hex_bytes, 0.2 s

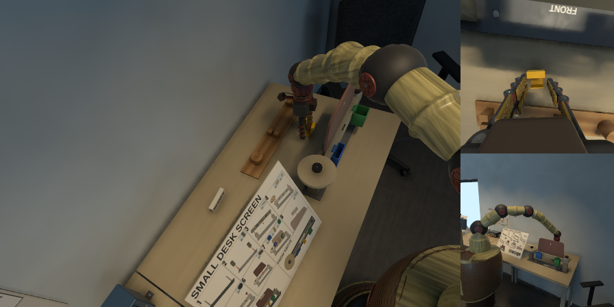R 143 902 736, 7 100 -3, -39 0 -92, 46. Base. Camera 929, -14 80 58, 98 18 0

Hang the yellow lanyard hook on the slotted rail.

7FD7FD817800800800A6D800800800
